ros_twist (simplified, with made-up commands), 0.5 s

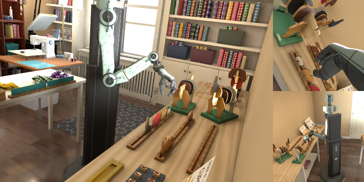R 174 430 178, 38 -12 -92, 31 95 0, 27, tips 19 33 149, 31 79 150, 8 79 150, -13 48 80. Base. Camera 1537 -10 632, -94 16 -31, 13 99 11

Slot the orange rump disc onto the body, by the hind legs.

twist: {linear: {x: 0.150, y: -0.048, z: -0.090}, angular: {x: -0.02, y: -0.01, z: -0.59}}
gripper: {position: 0.027}
thumb: {thumb_x: 0.000, thumb_y: 0.000, thumb_z: 0.000}
index: {index_x: 0.000, index_y: 0.000, index_z: 0.000}
middle: {middle_x: 0.000, middle_y: 0.000, middle_z: 0.000}
ring: {ring_x: 0.000, ring_y: 0.000, ring_z: 0.000}
cmd_vel: {linear: {x: 0.000, y: 0.000}, angular: {z: 0.000}}
